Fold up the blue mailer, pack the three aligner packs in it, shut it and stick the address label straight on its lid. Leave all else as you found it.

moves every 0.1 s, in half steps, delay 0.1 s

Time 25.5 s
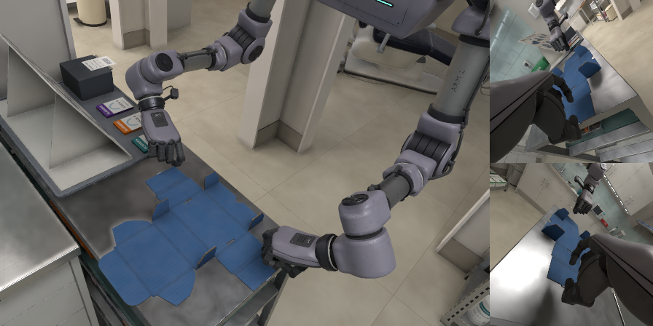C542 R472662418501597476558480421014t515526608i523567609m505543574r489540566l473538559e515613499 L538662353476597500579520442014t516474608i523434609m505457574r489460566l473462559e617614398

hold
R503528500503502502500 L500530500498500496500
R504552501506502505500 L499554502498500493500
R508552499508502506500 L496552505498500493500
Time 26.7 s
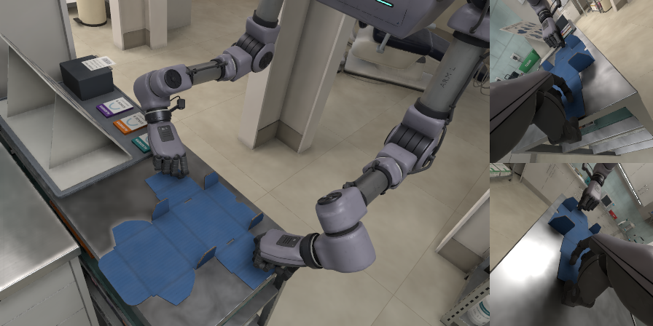C542 R474669417495598483558489419017t514523610i523567609m505543574r489540566l473538559e522615493 L536669355483598496580511441017t515477610i523433610m505457574r489460566l473462559e610615403

R507476498470494480500t502505498 L497476508521504529500t501495498
R508474493469496478500t502507497 L493474509522504530500t501494497
R511476493470496480500t502508497 L491476511521504529500t502492497
R512480491478498483500t502509497 L491480511516504522500
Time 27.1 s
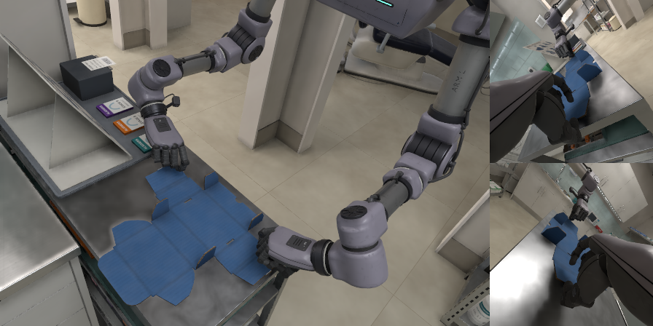C542 R475664416508594466558468425018t515522610i523567609m505543574r489540566l473538559e515613501 L535664356466594509575532442017t514478609i523433610m505457574r489460566l473462559e617614396

R509486492484498488500t502509498 L494488508511502516500t502492498
R506498495495500496500t502509498 L499498504504500505500
R503508500505502504500t502507499 L503510500496498495500t502495499
R499518504515502509500 L505518496491498485500
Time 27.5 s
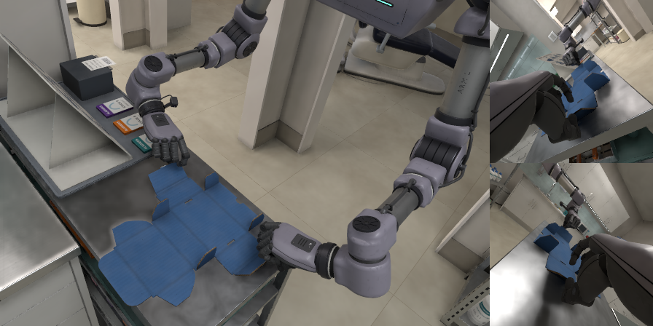C542 R476661415515589456556456430013t516528607i523567609m505543574r489540566l473538559e512612503 L534661357456589515570544443011t516471606i523433610m505457574r489460566l473462559e620613393

R494524505520504513500t501502501 L506524495486496479500t501499501
R489524507522504514500t499496502 L507524491484496478500t499503502
R489524507520504513500t499495502 L509524492486498479500t499505502
R490514510513502510500t499496501 L511514489493498487500
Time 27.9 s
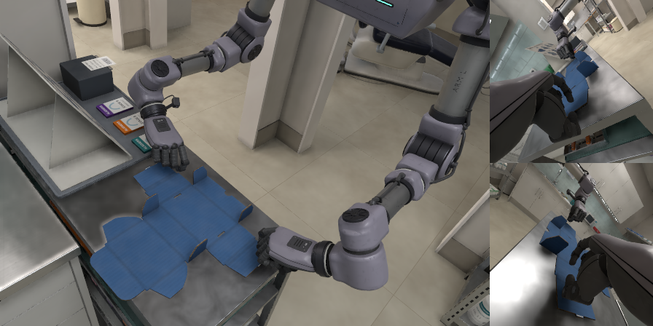C542 R475666416507594468557470424009t517531607i523567609m505543574r489540566l473538559e515613500 L535666355468594507576530442009t517469607i523433610m505457574r489460566l473462559e617614397

R490496510 L510496487
R494466508t499499500 L506466492
R502442497498500499500 L496442505500500503500
R521434476495498496500 L476436522502502504500
